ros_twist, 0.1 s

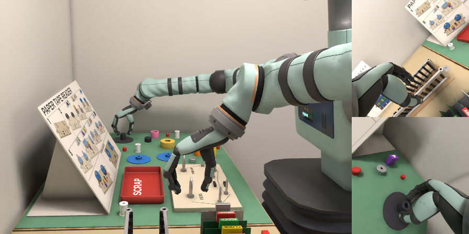R 618 -532 34, 0 0 -100, 100 0 0, 30, tips 12 18 104, 18 60 105, 3 60 106. L 450 250 174, 0 0 -100, -100 0 0, 35, tips 12 -15 105, 18 -63 105, 4 -63 105. Base. Camera 530 802 438, -9 -97 -25, -100 8 3

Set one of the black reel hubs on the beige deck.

right_twist: {linear: {x: -0.002, y: 0.004, z: -0.006}, angular: {x: 0.00, y: 0.00, z: 0.00}}
right_gripper: {position: 0.020}
right_thumb: {thumb_x: 0.000, thumb_y: 0.010, thumb_z: 0.000}
right_index: {index_x: 0.000, index_y: -0.010, index_z: 0.000}
right_middle: {middle_x: 0.000, middle_y: -0.010, middle_z: 0.000}
left_twist: {linear: {x: 0.000, y: 0.000, z: 0.000}, angular: {x: 0.00, y: 0.00, z: 0.00}}
left_gripper: {position: 0.035}
left_thumb: {thumb_x: 0.000, thumb_y: 0.000, thumb_z: 0.000}
left_index: {index_x: 0.000, index_y: 0.000, index_z: 0.000}
left_middle: {middle_x: 0.000, middle_y: 0.000, middle_z: 0.000}
cmd_vel: {linear: {x: 0.000, y: 0.000}, angular: {z: 0.00}}
